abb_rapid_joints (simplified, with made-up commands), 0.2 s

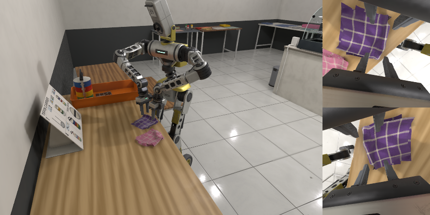R joints 87 -2 -115 83 87 -57 -4, 397 91 47, 5 13 -99, 100 3 6, 43. L joints 89 49 -118 112 78 -56 -22, 391 183 47, 5 -12 -99, -100 -4 -4, 41. Torso joints 445. Base. Camera 1274 987 760, -67 -57 -48, -65 76 0
T_ROB_R: MoveAbsJ [87.4,-2.0,-115.4,83.3,87.3,-57.1,-4.5], v10, fine, tool0;
T_ROB_R: g_MoveTo 42.6;
T_ROB_L: MoveAbsJ [89.1,48.5,-118.3,111.6,78.3,-56.2,-22.2], v10, fine, tool0;
T_ROB_L: g_MoveTo 40.7;
Set_torso [445.1];
Set_base [0.0,0.0,0.0];

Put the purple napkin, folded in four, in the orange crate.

T_ROB_R: MoveAbsJ [86.1,-2.5,-116.0,82.0,86.5,-56.4,-4.7], v30, fine, tool0;
T_ROB_L: MoveAbsJ [87.7,48.1,-118.5,110.2,77.5,-55.1,-22.7], v30, fine, tool0;
